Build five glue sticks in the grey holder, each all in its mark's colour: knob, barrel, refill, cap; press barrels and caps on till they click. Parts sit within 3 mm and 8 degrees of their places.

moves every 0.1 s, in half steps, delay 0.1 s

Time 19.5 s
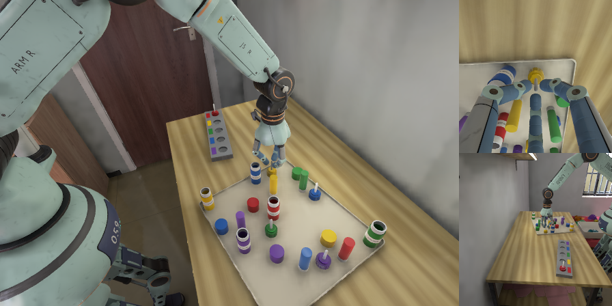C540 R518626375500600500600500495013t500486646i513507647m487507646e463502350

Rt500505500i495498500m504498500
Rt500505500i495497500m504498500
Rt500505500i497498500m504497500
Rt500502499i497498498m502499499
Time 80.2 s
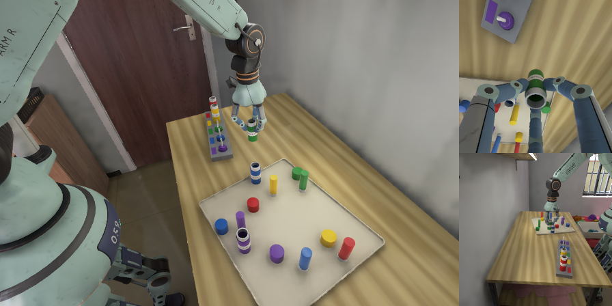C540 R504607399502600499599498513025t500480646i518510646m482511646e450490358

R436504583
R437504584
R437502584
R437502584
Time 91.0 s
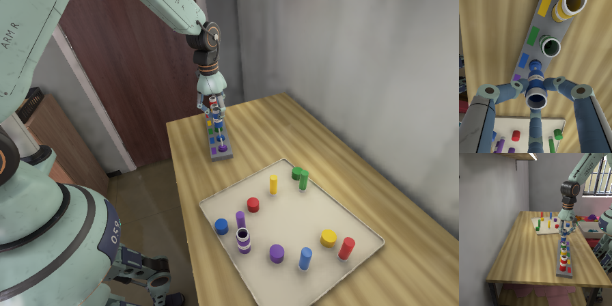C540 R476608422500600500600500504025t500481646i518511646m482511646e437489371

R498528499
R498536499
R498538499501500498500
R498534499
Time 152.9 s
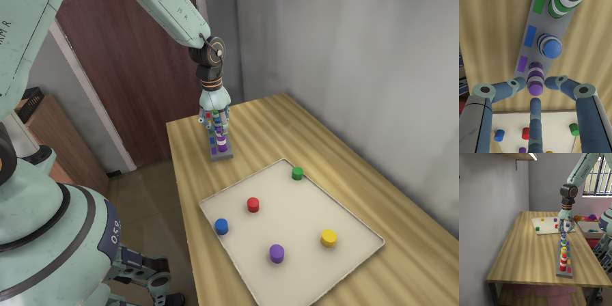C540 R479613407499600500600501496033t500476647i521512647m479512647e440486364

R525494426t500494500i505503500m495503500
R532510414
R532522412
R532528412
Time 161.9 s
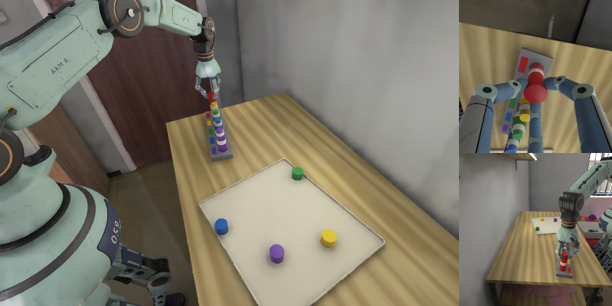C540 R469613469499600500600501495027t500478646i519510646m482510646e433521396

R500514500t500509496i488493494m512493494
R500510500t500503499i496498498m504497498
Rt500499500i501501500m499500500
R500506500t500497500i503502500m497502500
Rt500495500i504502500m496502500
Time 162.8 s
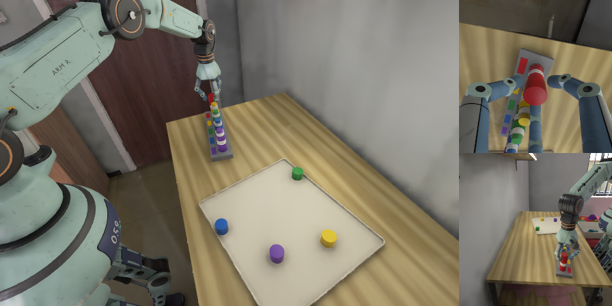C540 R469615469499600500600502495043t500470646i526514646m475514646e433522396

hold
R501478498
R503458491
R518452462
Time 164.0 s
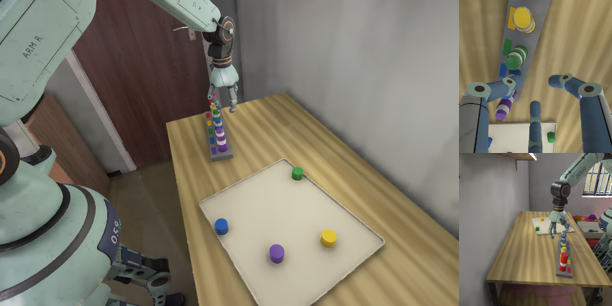C540 R488609431499600500600501495044t500470646i526515646m474515646e442499376

R546514404
R548514403
R548512405
R548514403
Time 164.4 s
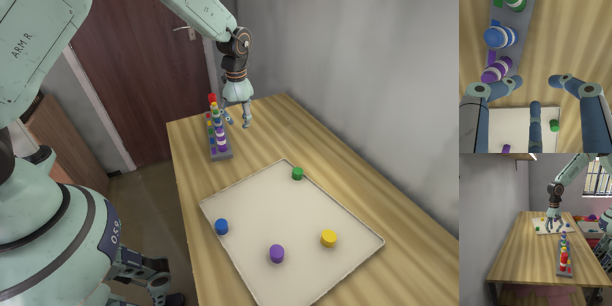C540 R498612410499600500600501495044t500470646i526515646m474515646e448495366

R547512402
R547514402
R548514405
R546514404
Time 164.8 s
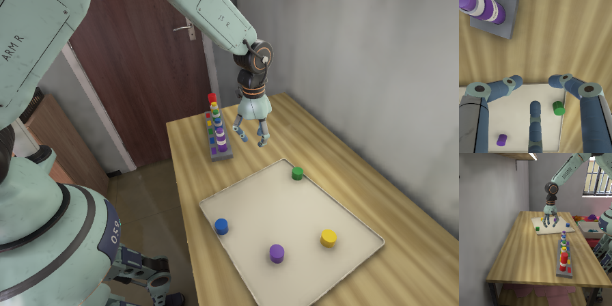C540 R509614389499600500600501495044t500470646i526515646m474515646e454494356

R547512402499500497500
R548512403
R548512405
R547514402
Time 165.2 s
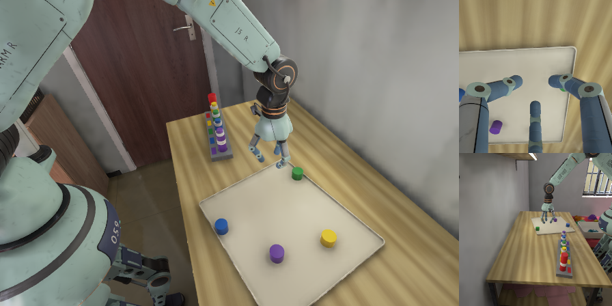C540 R519617367499600500600501495044t500470646i526515646m474515646e460495346

R547514402
R547514402
R546512404
R548514405
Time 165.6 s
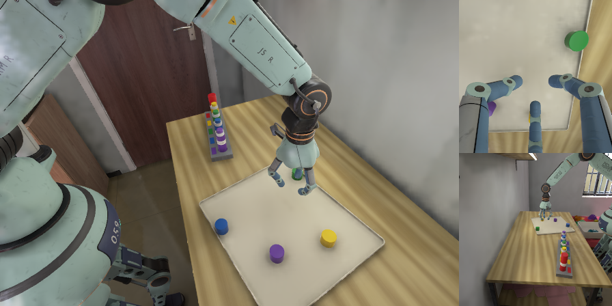C540 R529620346499600500600501495044t500470646i526515646m474515646e466499335

R548514403
R545518406
R541522413
R529526438
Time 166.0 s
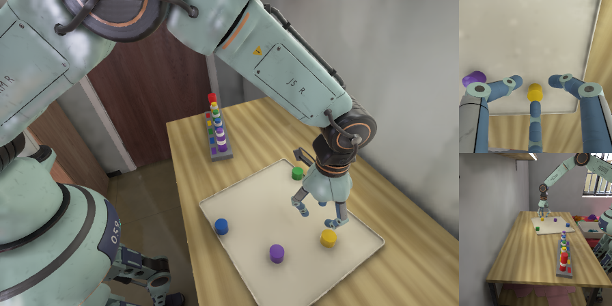C540 R540624325499600500600501495044t500470646i526515646m474515646e472506324

R517526466
R507516486
hold
hold
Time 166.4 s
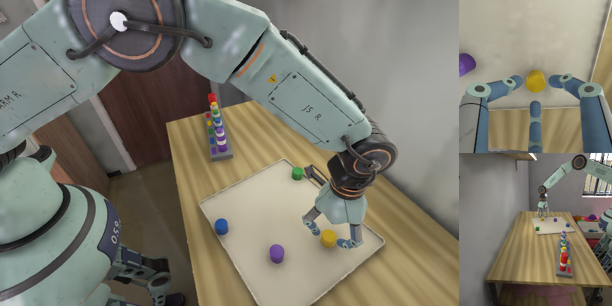C540 R543628318499600500600501495044t500470646i526515646m474515646e475513319

R500500500
R500502500
R500514500
R500526500t500504500i497498500m504498500
R500532500
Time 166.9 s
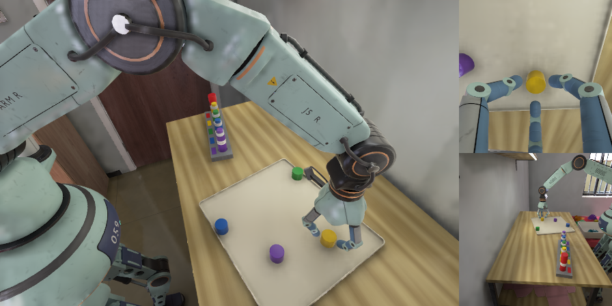C540 R543630318499600500600501495044t500470646i526515646m474515646e475513319

R500528500t500504500i497498500
R500516500t500504500i497498500m504498500
Rt500504500i497498500
R500500500t500504500i497498500m503498500
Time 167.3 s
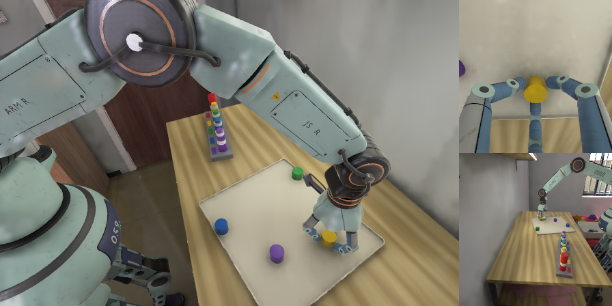C540 R543635318499600500600501495034t500476646i522512646m478512646e477517319

Rt500504500i496498500m504498500
Rt500499500m499500500
Rt500503499i497498499m504498499
R499498502t500508496i491495495m510494495
R497484508t500513495i486492493m516491492
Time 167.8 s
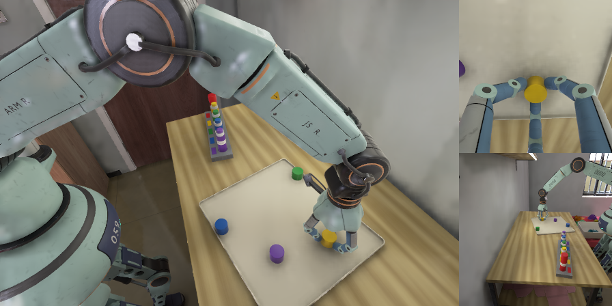C540 R543635318500600500600500495030t500477647i520511647m479512647e477517319

R492468516t500513495i485492493m516491492
R475464544t500512495
R462468574
R454472590i485492493
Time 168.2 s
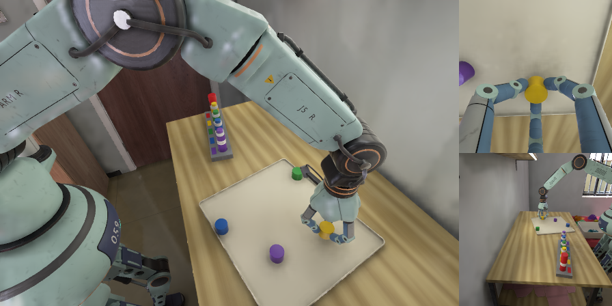C540 R541630322500600500600500495027t500480646i519511646m481511646e474511321

R453478594500500500500m514490493
R453480594
R451480593
R451480593
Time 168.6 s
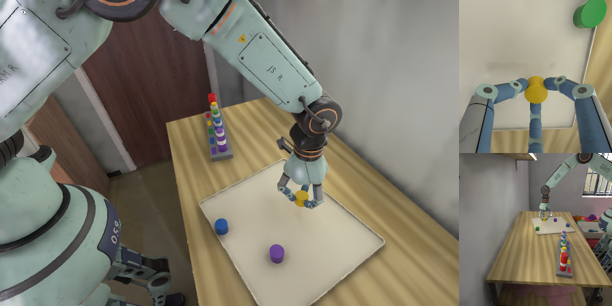C540 R530624343500600500600500495027t500479646i519511646m481511646e468502332

R450480595
R451480593
R451480593
R453480594
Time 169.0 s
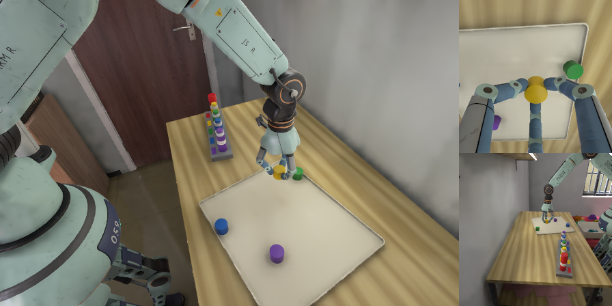C540 R519620363500600499600500495027t500479646i519511646m481511646e462496343

R452480595
R452482591
R452482591
R451480593
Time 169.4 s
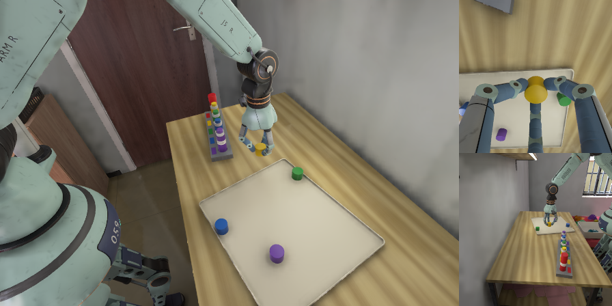C540 R509615383500600499600500495027t500479646i519511646m481511646e455492353

R452480595
R454480592
R451480593
R451480593
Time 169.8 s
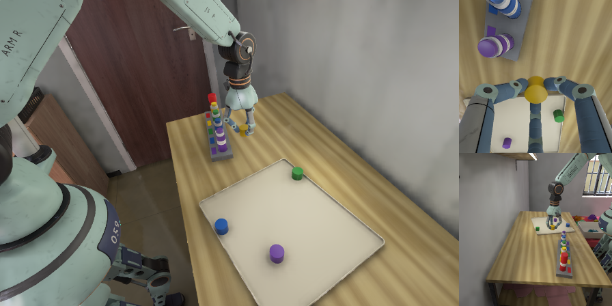C540 R498611404500600499600500495027t500479646i519511646m481511646e448492362

R450480595
R451482593
R451482593
R454482592
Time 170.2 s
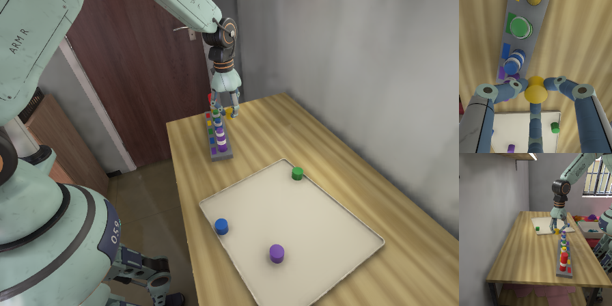C540 R487607424500600499600500495027t500479646i519511646m481511646e441493371

R454482592
R452490589
R457498582
R470512557
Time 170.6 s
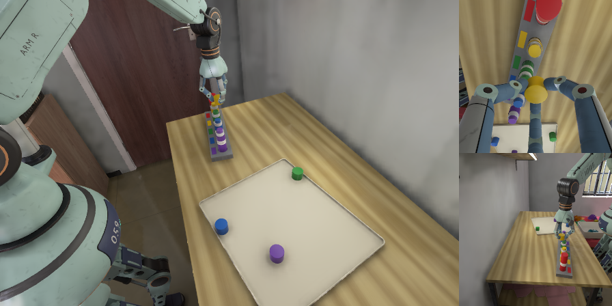C540 R477603444500600499600500495027t500479646i519511646m481511646e436498381

R485520531
R493516512
R496508505
hold
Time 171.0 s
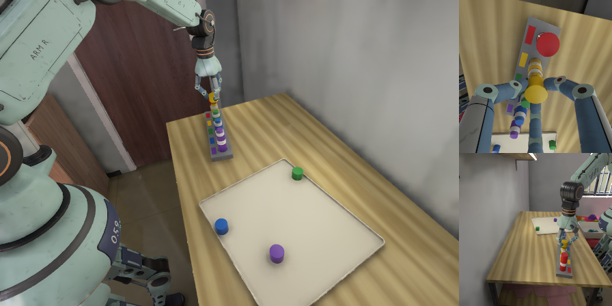C540 R472606453500600499600500495027t500479646i519511646m481511646e434504386

R500502500
hold
hold
R500508500501500503500
R498516499
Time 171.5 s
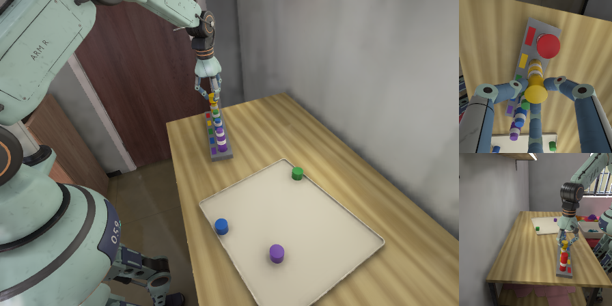C540 R472607453500600500600500495027t500479646i519511646m481511646e434504386

R499520497
R500518500
R500518500
R500514500
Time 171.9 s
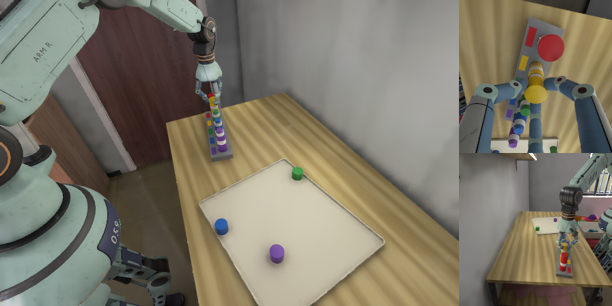C540 R472611453499600500600501495027t500479646i519511646m481511646e435506387

R500510500
hold
R500500500
hold
Rt500513494i484489491m518489491
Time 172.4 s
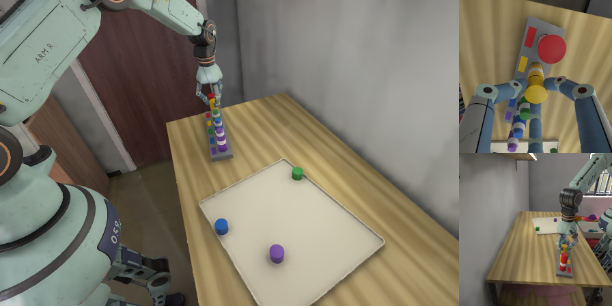C540 R472613453499600500600501495027t500479646i519511646m481511646e435507388

R500510500t500516492i481488489m521488488
R500518500i480488488
R500524500m520487488
R501528498
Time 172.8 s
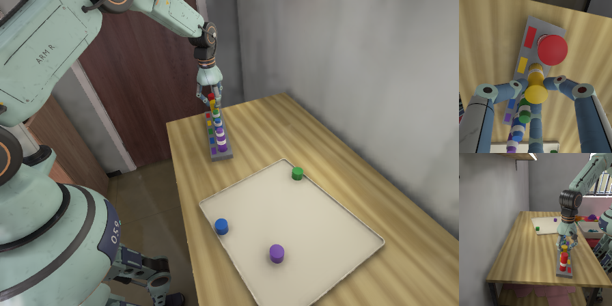C540 R472614453499600500600501495026t500480646i519510645m482511645e435508388

R501536498
R500542500
R500540500
hold
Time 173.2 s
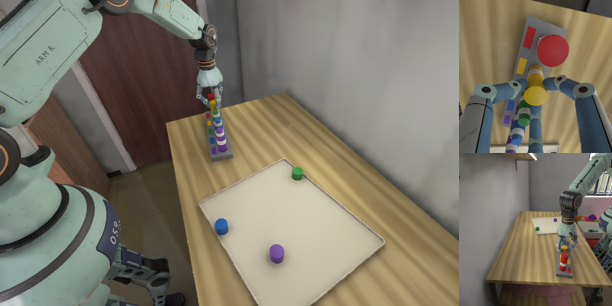C540 R472616453499600501600501495026t500480645i519509644m482511644e436509388

hold
R501518498t500515494i481491492m518489492
R501500498t500514495i482492493m517490493
R500494500t500511496i485493494m513492494
R500490500m514491494
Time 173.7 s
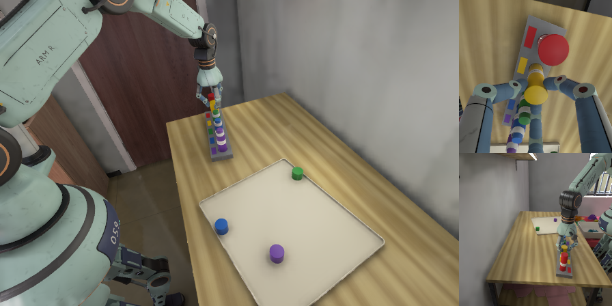C540 R472615453499600501600501495026t500479645i520510645m482511645e435508388

R500490500m514491493
hold
hold
hold
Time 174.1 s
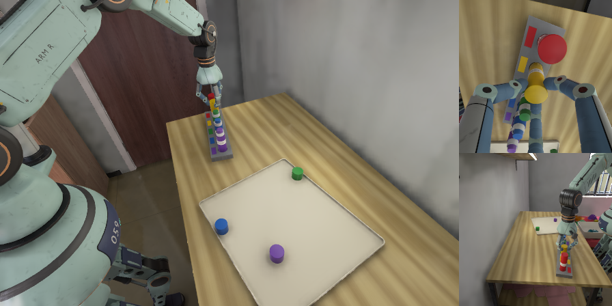C540 R472613453499600500600501495027t500479645i520510645m482511645e435507388

R500508500
R500516500t500509497i489494495m511493495
R500512500t500503499i496498499m504498499
Rt500499500i501501500m499501500
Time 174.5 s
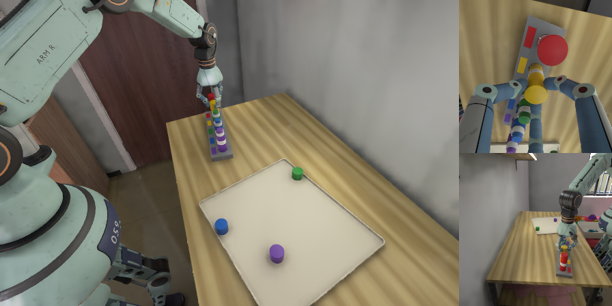C540 R472615453499600500600501495027t500479646i520510645m482511645e435508388

Rt500497500i503502500m497502500
Rt500495500i504502500m496502500
Rt500492501i506504501m494503501
Ri503503501m495502501
Ri502502501
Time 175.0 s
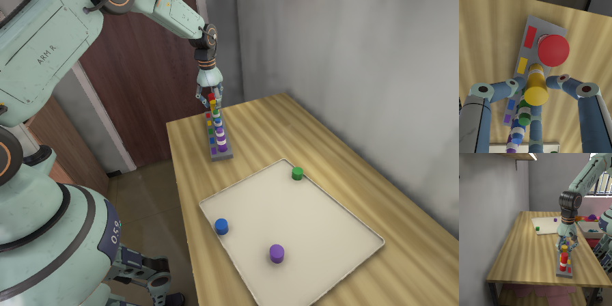C540 R472615453499600500600501495036t500475646i523512645m478514646e436508388

hold
hold
R501480498
R505460491
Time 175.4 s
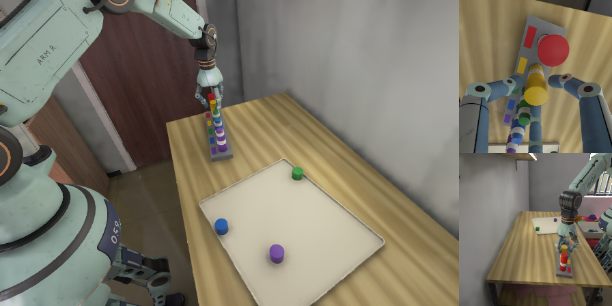C540 R472615453499600500600501495044t500470647i526515646m474515646e436508388

R524456468
R547464443
R559488426
R564508419
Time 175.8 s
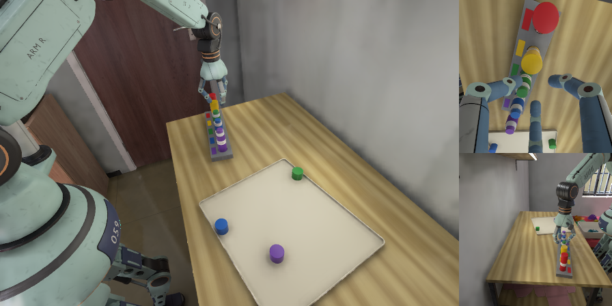C540 R477607446499600501600501495044t500470647i526515646m474515646e437501383

R566518418
R566520418
R566520418
R564520417
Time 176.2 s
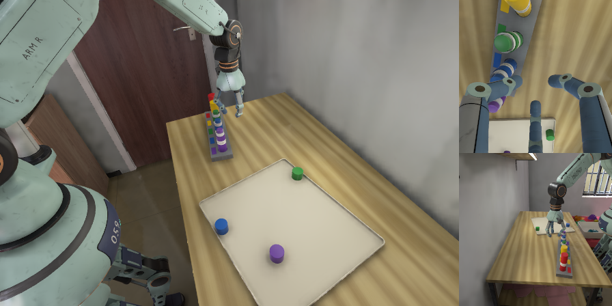C540 R493610426499600501600501495044t500470647i526515646m474515646e445499374

R564520419
R564522417499500497500
R565522415
R564520417
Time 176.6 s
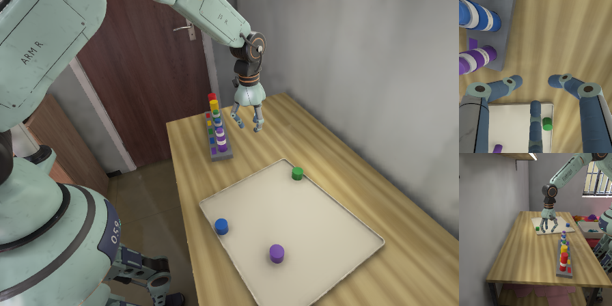C540 R507615408499600500600501496044t500470647i526515646m474515646e453500366

R566520418
R566520420
R564522417
R564522417
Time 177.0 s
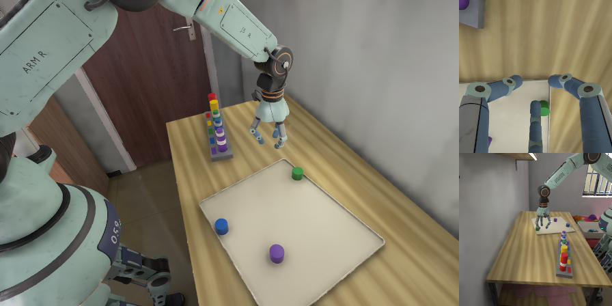C540 R522619390499600500600501496044t500470647i526515646m474515646e461504357

R563524421
R557530427
R540532449
R523528472
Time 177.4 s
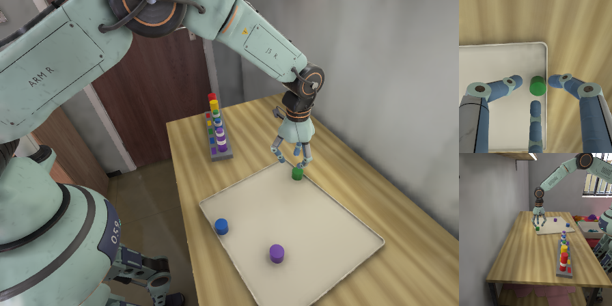C540 R535625374499600500600501495044t500470647i526515646m474515646e469511349

R509516488
R501504496
hold
R500500500
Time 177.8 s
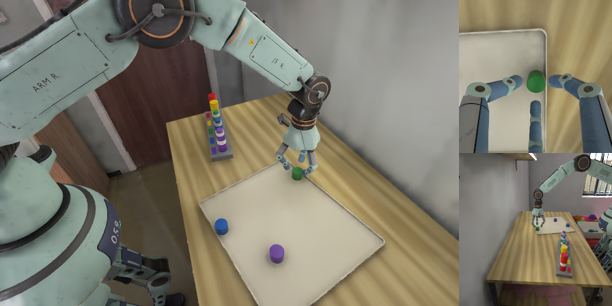C540 R537628371500600500600500496044t500470647i526515646m474515646e471515347

R500502500
R502514501
R503528499t500505500i496498500m504498500
R501532498
R501528498t500505500i496498500m504497500
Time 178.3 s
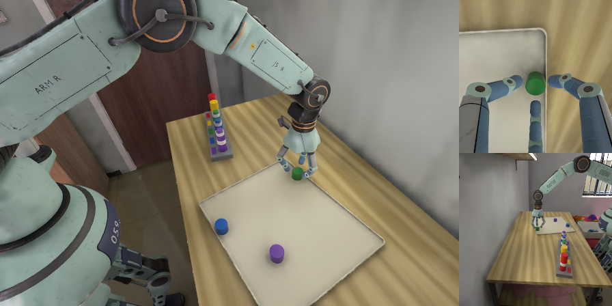C540 R537631371500600500600500496042t500471647i526514646m475515646e472517347

R500516500t500505500i496498500m504497500
Rt500505500i496498500m504498500
Rt500505500i496498500m504498500
Rt500501499i499499499m501499499
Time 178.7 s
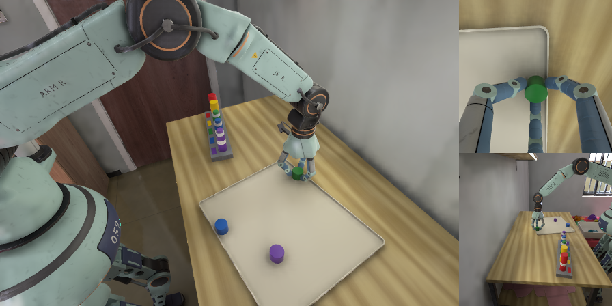C540 R537635371500600500600500495031t500477647i521512647m480512647e473520347

Rt500505498i493496497m507495497
Rt500510495i487492493m513492493
R500498500t500513494i484490492m517491492
R496482505
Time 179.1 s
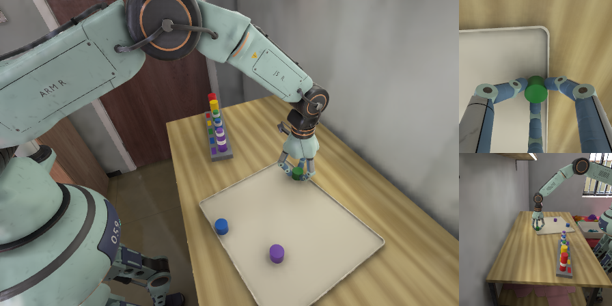C540 R537635371500600500600500496028t500479646i520511646m481511646e473520347

R489466513i485491493
R468458535m515491492
R447458557
R436462570
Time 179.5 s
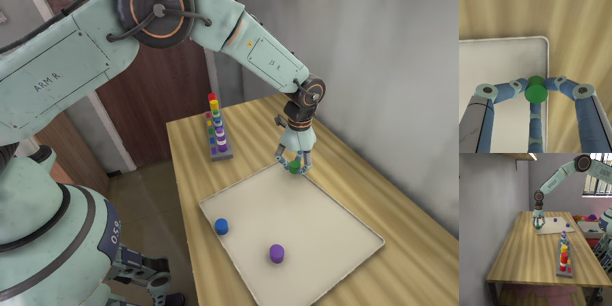C540 R534629375500600500600500495027t500479646i519511646m481511646e470514349

R432466575
R430468574
R430468574
R430468574
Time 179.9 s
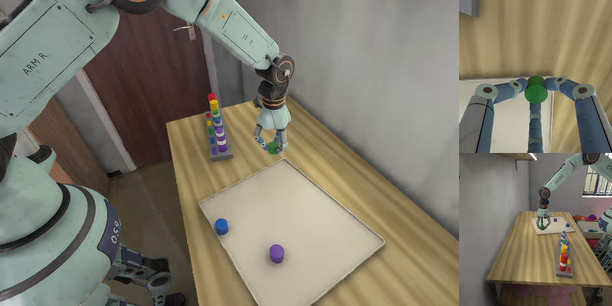C540 R519621390500600500600500496027t500479646i519511646m481511646e461504357

R433468573
R430468574
R433468573
R431470573
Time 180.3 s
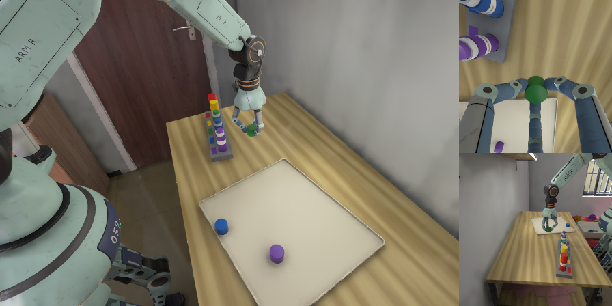C540 R504614407500600500600500495027t500479646i519511646m481511646e451497364

R433470573
R432468575
R430468574
R431476573
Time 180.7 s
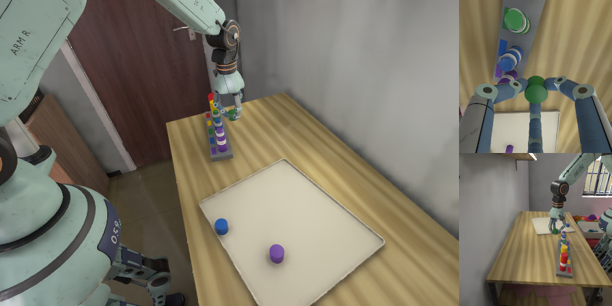C540 R491608420500600500600500496027t500479646i519511646m481511646e442493370

R437488566
R457504548
R478516526
R490514509
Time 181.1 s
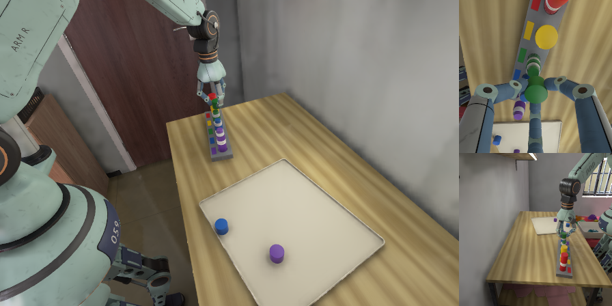C540 R476604436500600500600500496027t500479646i519511646m481511646e436493377

R497508503
Rm516492492
hold
R500500500
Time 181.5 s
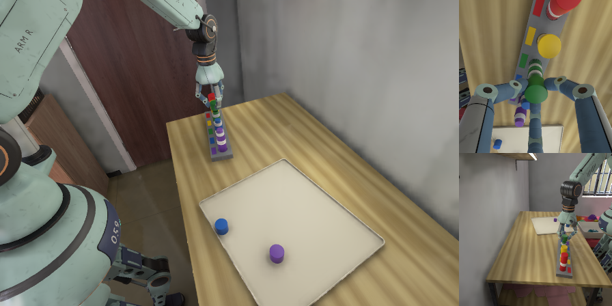C540 R474607438500600500600500495027t500479646i519511646m481511646e435495378

hold
hold
R498510499
R499518497502500501500
R499522497
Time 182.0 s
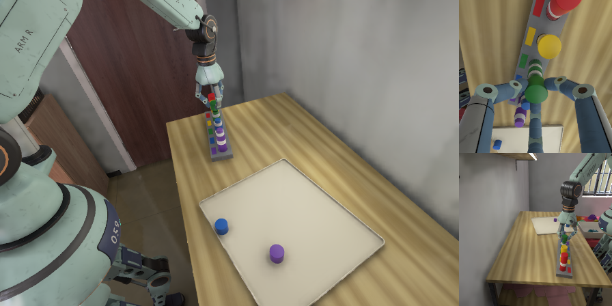C540 R474607438500600500600500495027t500479646i519511646m481511646e436495378

R500520500
R500516500
R500514500
R500510500
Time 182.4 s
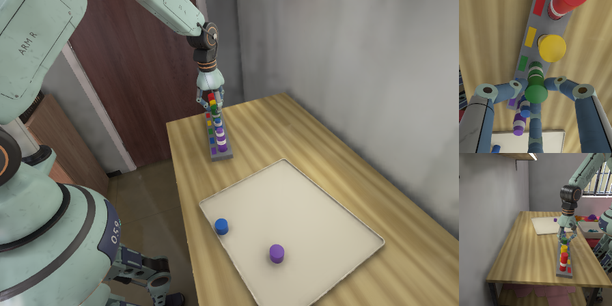C540 R474611438500600501600501496027t500479646i519511646m481511646e436497379

hold
hold
hold
R500508500t500516493i481488490m521489489
R500518500t500517492i480487488m522488487
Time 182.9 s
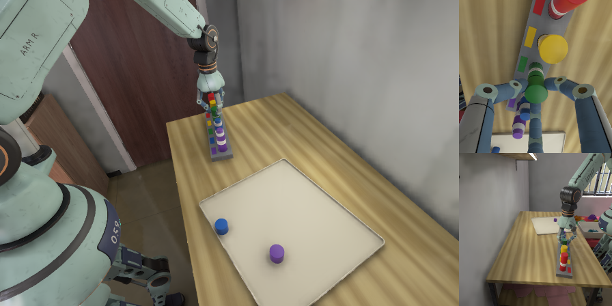C540 R474613438500600501600500496027t500479646i519511646m481511646e437497379

R500524500i479487488
R500528500m521488488
R501536498
R499542497497500501500
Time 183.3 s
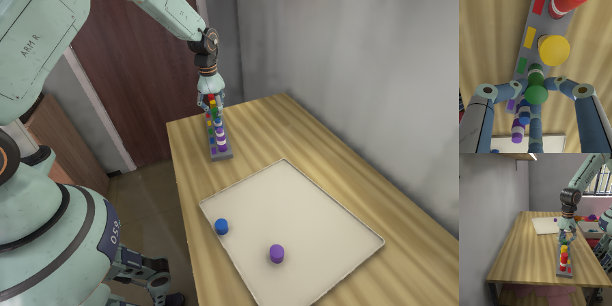C540 R474615438500600502600500496026t500480646i519511645m482511645e437499380

R499540497
hold
hold
R500518500t500515494i481489491m518489491
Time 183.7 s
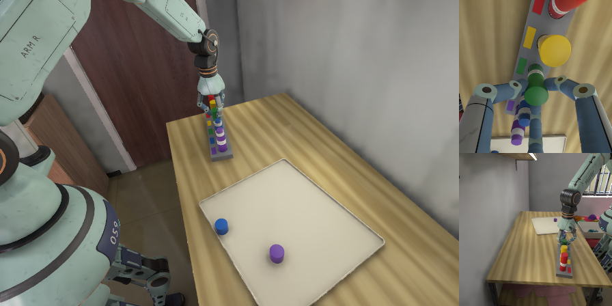C540 R474616438500600502600500496026t500480645i519511644m482511644e438499381

R500500500t500514494i482490492m517490492
R500494500t500514495m517490493
R501490498t500512496i485492494m515492494
R501490498t500512495
